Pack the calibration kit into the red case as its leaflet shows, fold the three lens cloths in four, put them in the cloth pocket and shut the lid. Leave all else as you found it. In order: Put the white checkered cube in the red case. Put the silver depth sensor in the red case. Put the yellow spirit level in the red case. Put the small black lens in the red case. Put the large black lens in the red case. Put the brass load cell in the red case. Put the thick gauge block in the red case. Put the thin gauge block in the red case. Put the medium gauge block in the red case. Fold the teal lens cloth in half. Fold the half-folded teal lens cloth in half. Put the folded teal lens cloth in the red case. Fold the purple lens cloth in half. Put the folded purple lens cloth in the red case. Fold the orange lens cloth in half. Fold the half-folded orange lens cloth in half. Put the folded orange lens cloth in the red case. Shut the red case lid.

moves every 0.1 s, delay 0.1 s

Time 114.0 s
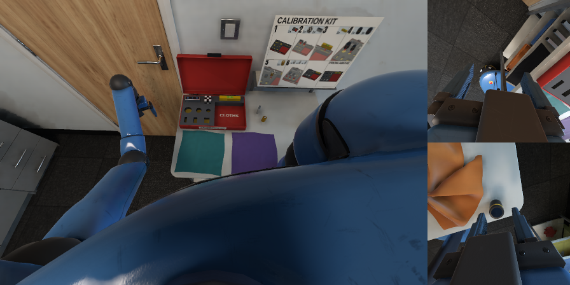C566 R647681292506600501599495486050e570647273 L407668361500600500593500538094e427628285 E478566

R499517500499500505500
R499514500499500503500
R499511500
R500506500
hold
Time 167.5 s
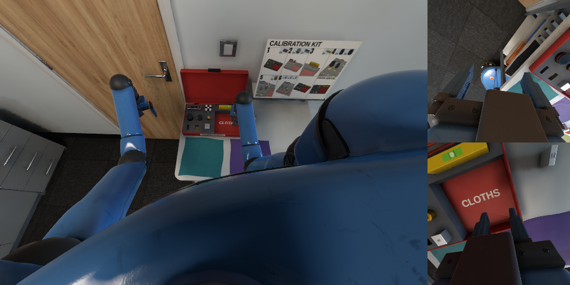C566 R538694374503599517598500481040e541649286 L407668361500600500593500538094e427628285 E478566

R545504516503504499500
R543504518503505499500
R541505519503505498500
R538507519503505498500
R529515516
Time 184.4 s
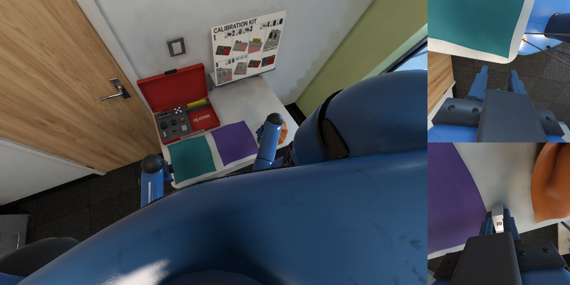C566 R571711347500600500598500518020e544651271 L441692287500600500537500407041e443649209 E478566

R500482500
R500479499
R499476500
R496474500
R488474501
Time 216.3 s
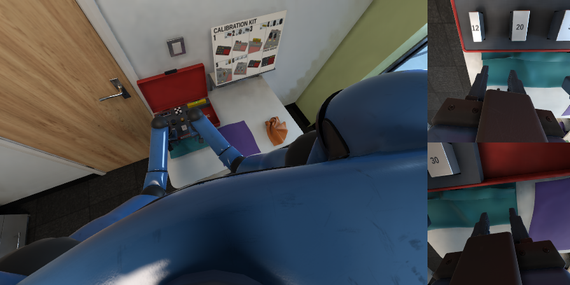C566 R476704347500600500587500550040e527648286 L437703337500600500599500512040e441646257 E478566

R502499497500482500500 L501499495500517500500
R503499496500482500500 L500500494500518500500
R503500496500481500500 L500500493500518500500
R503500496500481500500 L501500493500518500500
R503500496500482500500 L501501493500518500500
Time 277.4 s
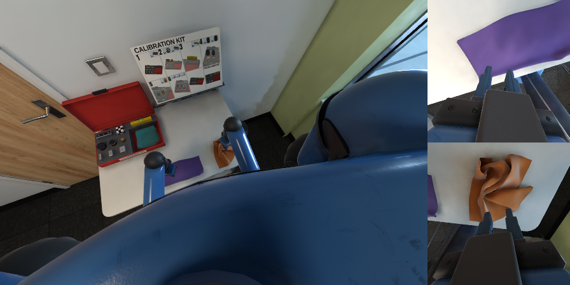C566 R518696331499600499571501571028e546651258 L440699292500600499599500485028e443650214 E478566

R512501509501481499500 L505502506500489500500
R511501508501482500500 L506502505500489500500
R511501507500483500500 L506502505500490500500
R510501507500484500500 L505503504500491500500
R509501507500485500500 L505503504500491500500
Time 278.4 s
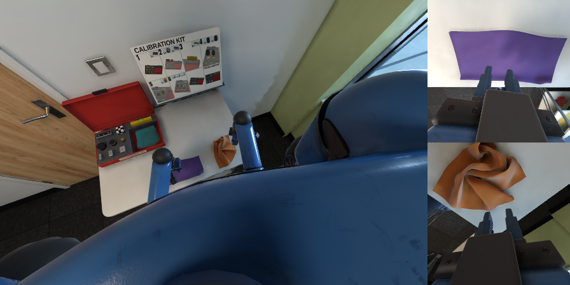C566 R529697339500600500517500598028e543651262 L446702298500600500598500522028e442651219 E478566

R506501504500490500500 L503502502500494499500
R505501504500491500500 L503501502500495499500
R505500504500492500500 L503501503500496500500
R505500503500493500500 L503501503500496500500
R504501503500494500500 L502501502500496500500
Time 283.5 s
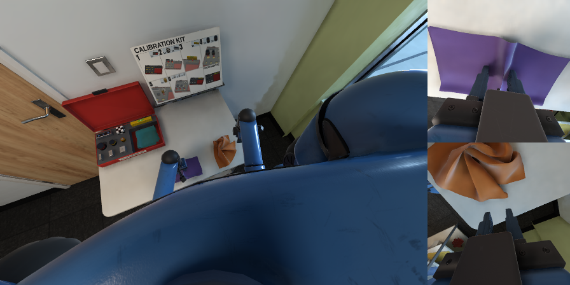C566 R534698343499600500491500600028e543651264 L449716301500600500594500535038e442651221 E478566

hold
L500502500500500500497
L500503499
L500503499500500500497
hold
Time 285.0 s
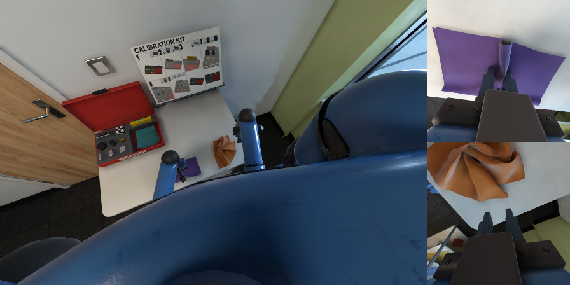C566 R534698343499600500491500600028e543651264 L449716300500600500594500535018e442651221 E478566

L499503499499500500497
L499502499
L499502499500500500497
hold
L499503499500500500497
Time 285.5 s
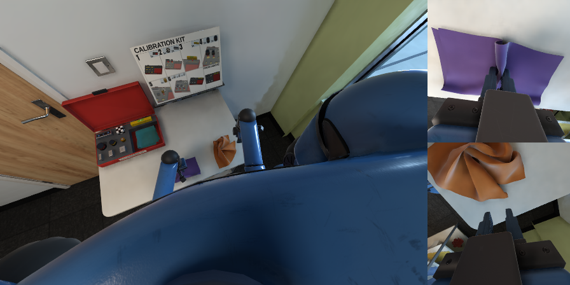C566 R534698343499600500491500600028e543651264 L449716300500600500594500534014e442651221 E478566

hold
L500502499499500500497
hold
L499503500500500500497
hold
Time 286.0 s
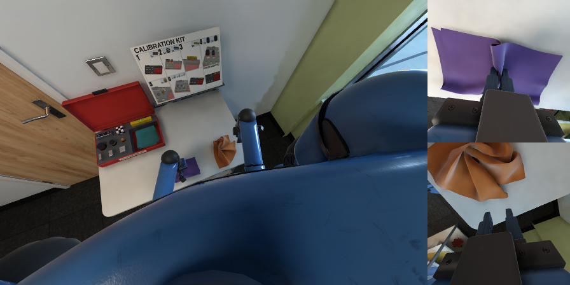C566 R534698343499600500491500600028e543651264 L449716300500600500594500534008e442651221 E478566

L499502499500500500497
hold
hold
hold
hold
L499498500500500500506
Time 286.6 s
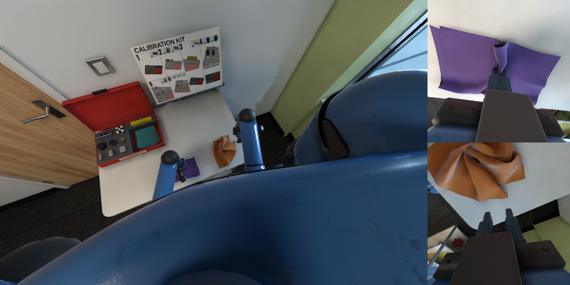C566 R534698343499600500491500600028e543651264 L449716300501600500594499534003e442651221 E478566

L499495500
L500492501
L500489501499499501500
L499485501
L499483501500500500500
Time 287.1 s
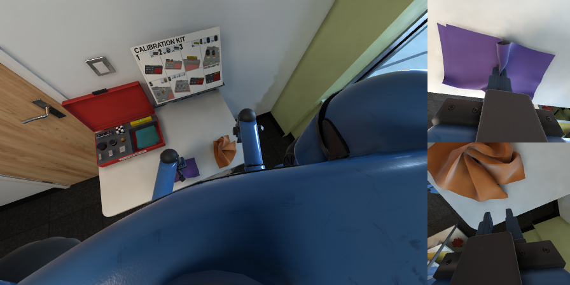C566 R534698343499600500491500600028e543651264 L449711301500600500594500535004e442651221 E478566

L499481502
L499479502
L499477503
L499475505
L498475508501500500500
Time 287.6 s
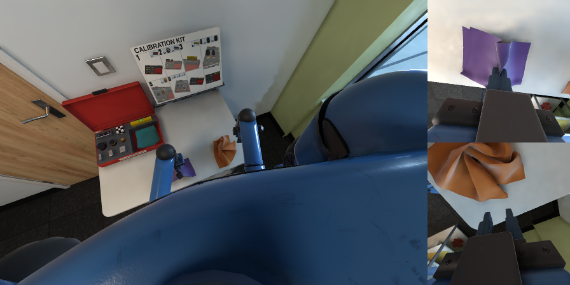C566 R534698343499600500491500600028e543651264 L448699302500600500594500534004e442651223 E478566

L497476511
L495479514501500501500
L494482518501499501500
L493486521501499500500
L493490523
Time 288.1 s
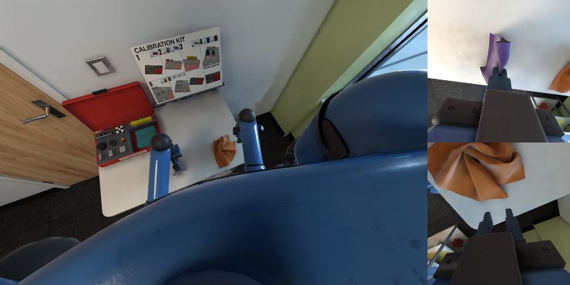C566 R534698343499600500491500600028e543651264 L446688311500600502594499535004e443651233 E478566

L492492525501499500500
L492493525
L493494525
L493495525
L492496525500499500500
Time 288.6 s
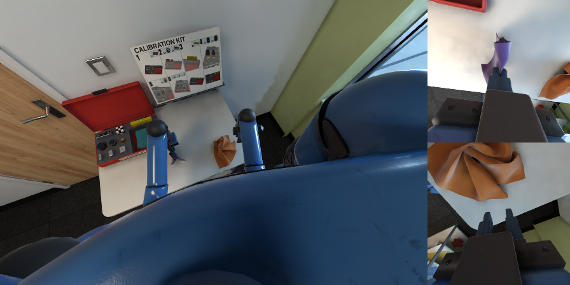C566 R534698343499600500491500600028e543651264 L441684325500600503593499536004e442649247 E478566

L492497525
L493497523499499500500
L494497521
L495497519499500501500
L496498516498500500500
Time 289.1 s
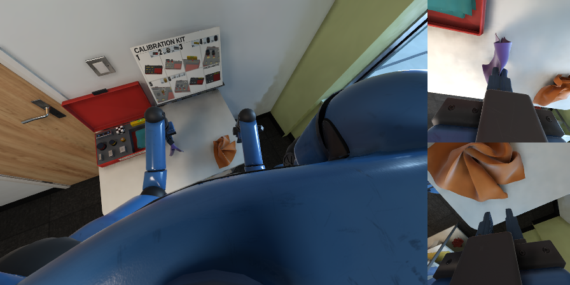C566 R534698343499600500491500600028e543651264 L438683337499600501593500537004e441645259 E478566

L496498514
L496498512
L497499509
L498499507
L499499504
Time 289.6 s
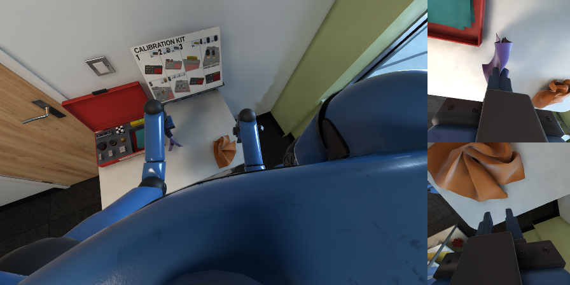C566 R534698343499600500491500600028e543651264 L436682343500600499593500537004e441642265 E478566

hold
hold
hold
hold
hold
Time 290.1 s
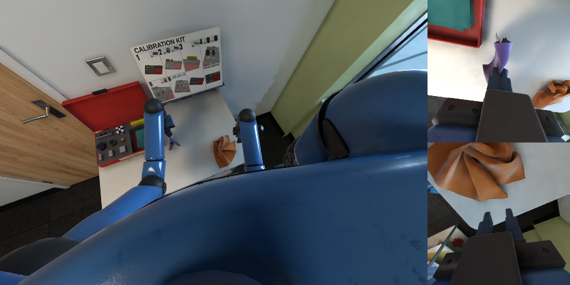C566 R534698343499600500491500600028e543651264 L436682344500600500593500537004e440642266 E478566

hold
hold
hold
hold
hold
hold
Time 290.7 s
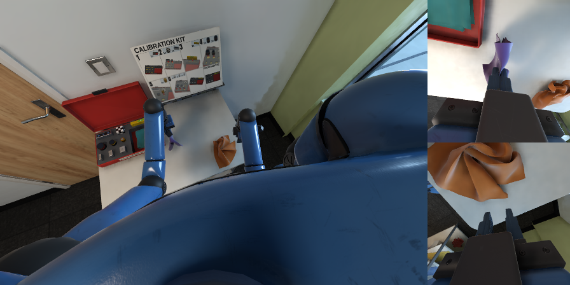C566 R534698343499600500491500600028e543651264 L436682344500600500593500537004e440642266 E478566

hold
L499500503
L498500505
L497500507
L496500509
L496500510
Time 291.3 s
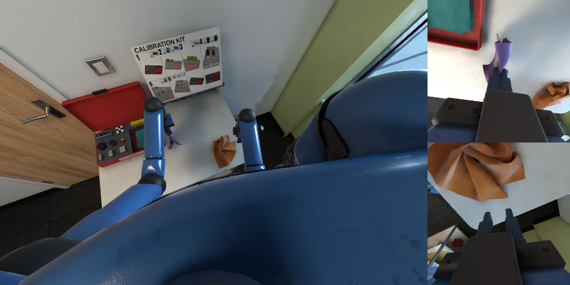C566 R534698343499600500491500600028e543651264 L435682346500600500593500537004e440641268 E478566

L496500511
L495499512
L494500514
L494500516
L493500517
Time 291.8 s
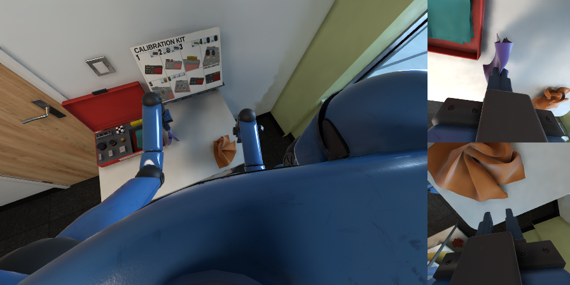C566 R534698343499600500491500600028e543651264 L432683354500600499593500537004e438636276 E478566

L492500518
L490501518
L487502517
L484503515
L481504509
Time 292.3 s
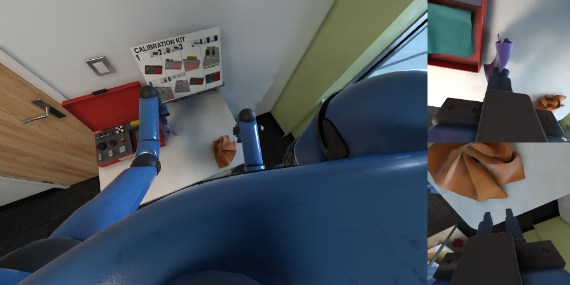C566 R534698343499600500491500600028e543651264 L426684363500600499593500537004e436631283 E478566

L478505502
L478506496
L479506493
L480507491
L481509491500499501500
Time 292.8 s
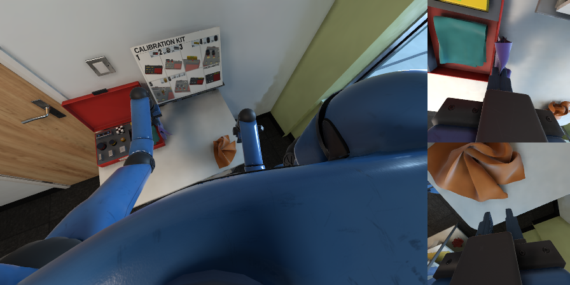C566 R534698343499600500491500600028e543651264 L413687362500600500593500537004e430630284 E478566

L482511492
L482513493
L483514493
L484515493
L485517493
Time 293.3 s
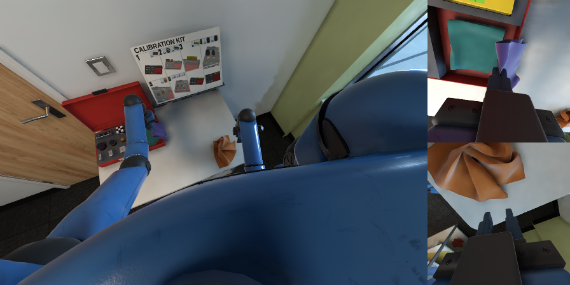C566 R534698343499600500491500600028e543651264 L404695358499600499592501538004e427631281 E478566

L485517494
L486516494
L485515494
L484514493
L483512493
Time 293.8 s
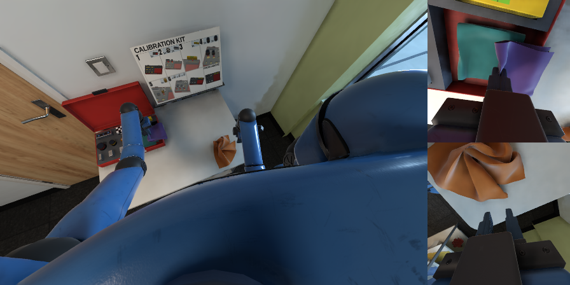C566 R534698343499600500491500600028e543651264 L396703355499600499592501538004e424630281 E478566

L483509493
L484507494
L485506494
L487505494
L488503494
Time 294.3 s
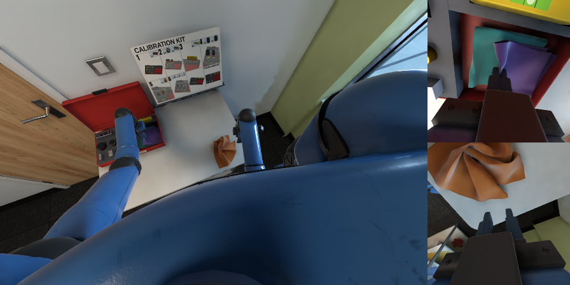C566 R534698343499600500491500600028e543651264 L387708351499600500592501538004e419629280 E478566

L488502495
L490502496
L491502496
L492501497
L494500498
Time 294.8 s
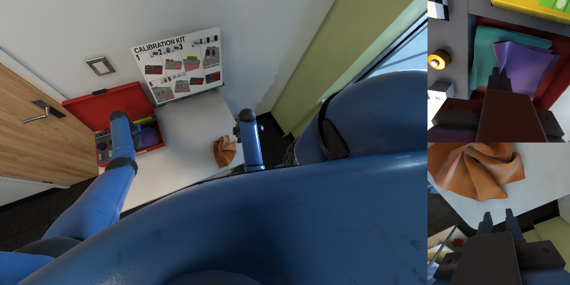C566 R534698343499600500491500600028e543651264 L381710349499600500592501538004e416629280 E478566

hold
L499500499
hold
hold
L501500500500500500525
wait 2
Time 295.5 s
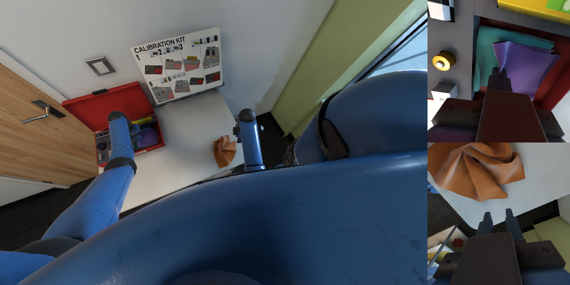C566 R534698343499600500491500600028e543651264 L381710348499600500592501538004e416629280 E478566

hold
hold
hold
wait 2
L497494498
L494489497
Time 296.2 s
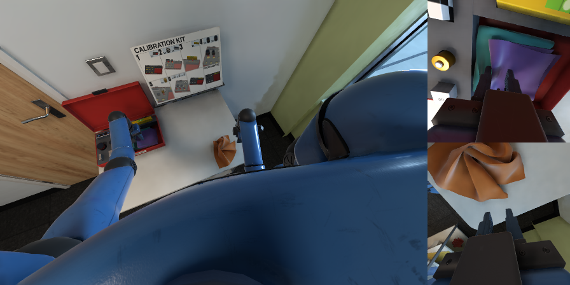C566 R534698343499600500491500600028e543651264 L381710348499600500592501538029e416629279 E478566

L493484498
L495480498
L498475498
L502472498
L511474495
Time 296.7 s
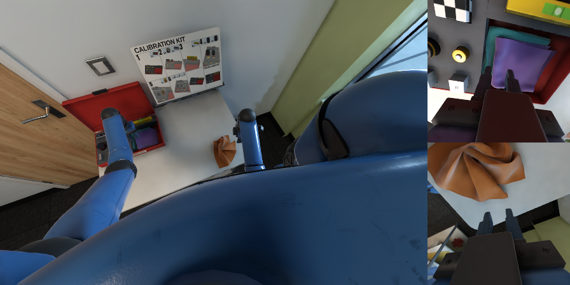C566 R534698343499600500491500600028e543651264 L378698347499600500592501538029e416631277 E478566

L523479490
L533488485
L540496482
L544500480
L546501480
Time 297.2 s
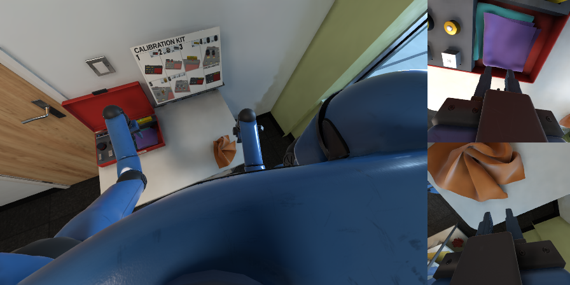C566 R534698343499600500491500600028e543651264 L394691340499600500592501538029e427641265 E478566

L546501480
L545501480
L545502479
L545503479
L544503479
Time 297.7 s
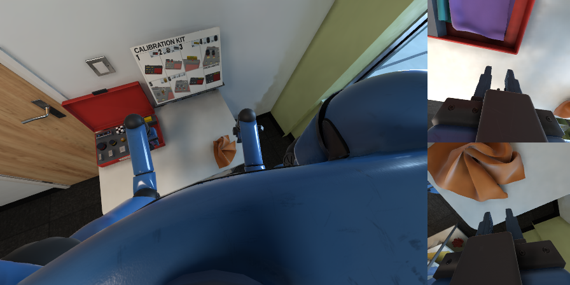C566 R534698343499600500491500600028e543651264 L419691329499600500592501538029e438648251 E478566

L544504478
L544506478
L543507478
L543507478
L543508478
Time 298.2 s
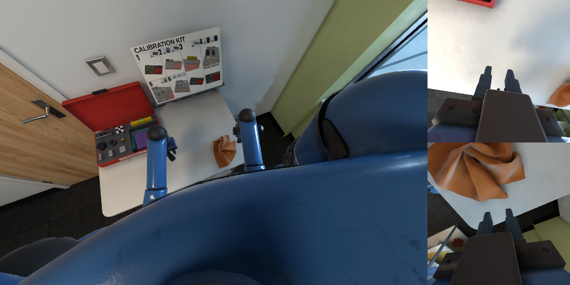C566 R534698343499600500491500600028e543651264 L443694317499600500592501538029e443651237 E478566

L542508478
L541507479
L537507481
L534506482
L531506484
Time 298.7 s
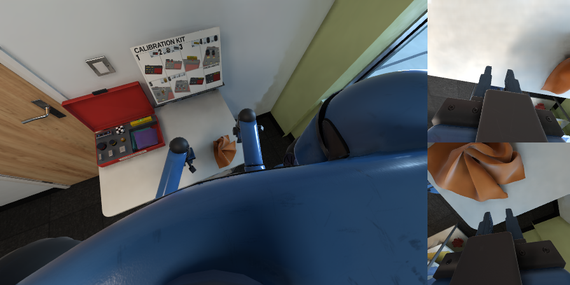C566 R534698343499600500491500600028e543651264 L465698305499600500592501538029e443651229 E478566

L528505486
L524504488
L520504490
L516503492
L512502493
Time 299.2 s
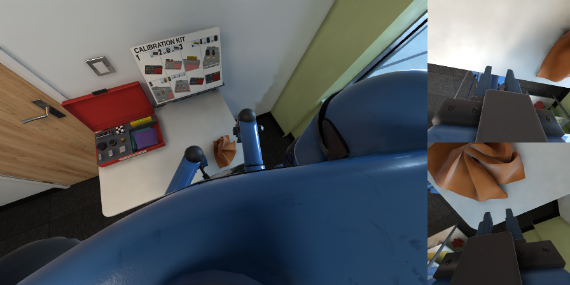C566 R534698343499600500491500600028e543651264 L479701298499600500592501538029e443651228 E478566

L507501496
hold
hold
hold
hold
hold
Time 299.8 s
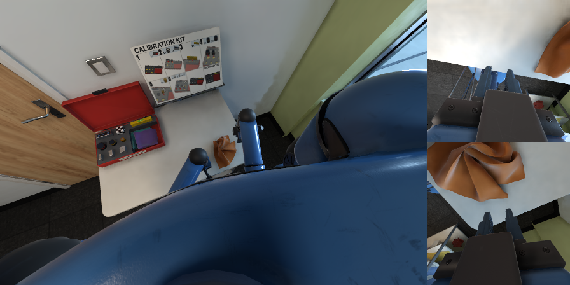C566 R534698343499600500491500600028e543651264 L481701297499600500592501538029e443651228 E478566

B500499500
R498500499 B500497500
R495500498 B500496500
R494500498 B500494500
R493500498 B499492500
R491499497 B499490500
